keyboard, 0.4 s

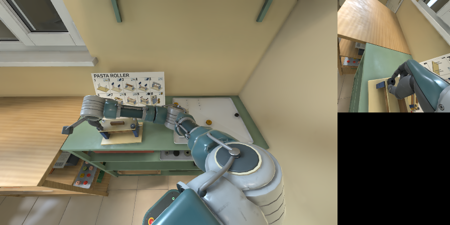R -358 491 312, 1 100 1, -84 1 54, 9, tips 15 30 124, 15 64 125, 7 44 64, -10 41 57, -22 40 52. Base. Head -39 50. Camera 618, 0 77 64, 100 0 0

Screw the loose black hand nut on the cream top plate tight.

> a1 r1 e22 x1 thumb -2 -12 3 index -1 12 3 middle 0 -1 1 ring 0 0 2 little 0 -1 0
